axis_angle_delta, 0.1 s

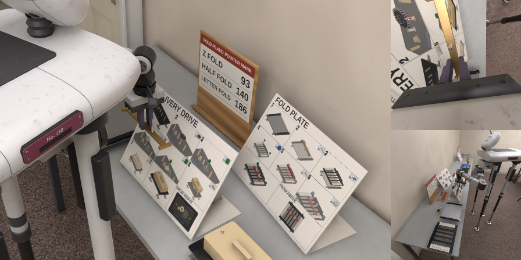R 535 32 996, 0 0 -100, -92 39 0, 16. Base. Camera -439 -736 1909, 68 41 -60, 54 -84 3

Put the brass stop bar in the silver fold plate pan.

position: 0.0 0.0 0.1; gripper: 0.0
base: 2.0 3.9 0.0
